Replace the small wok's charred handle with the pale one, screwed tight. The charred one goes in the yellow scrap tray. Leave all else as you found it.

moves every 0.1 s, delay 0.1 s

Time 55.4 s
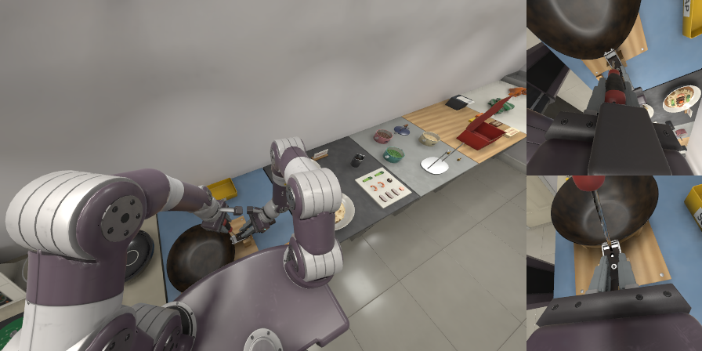C552 R478699325430565471462500593018e518592342 L466666318516599507520490598031e451550276

hold
hold
hold
hold
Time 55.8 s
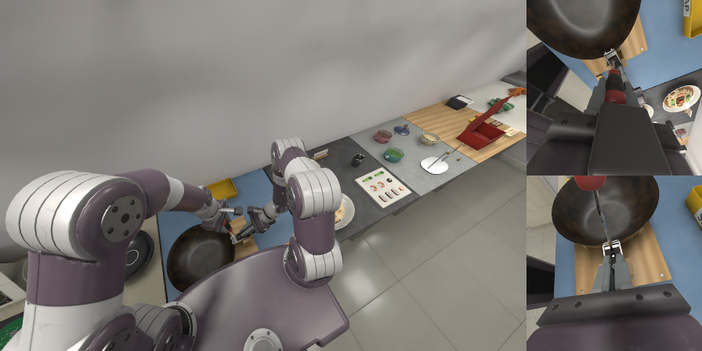C552 R478699325430565471462500593010e518592343 L466666318516599507520490597031e451550277

hold
R500496500
R500490500
R500484500
R502481499
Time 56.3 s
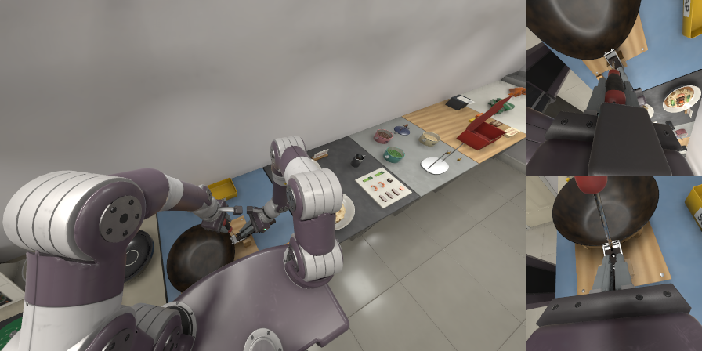C552 R478698324431566471462501593010e518591341 L466665317516599507520490598031e452550276

R514485495
R525490492501499501500
R519495493
R507499497500499500500
